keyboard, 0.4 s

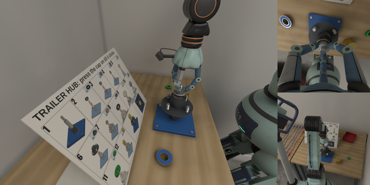R 157 255 409, 0 100 0, 57 0 82, 26, tips 0 -23 145, 17 12 146, -18 9 146. Base. Camera 418, 0 56 83, 100 -1 0

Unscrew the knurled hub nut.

> s1 q48 x15 thumb 0 1 0 index 0 -1 0
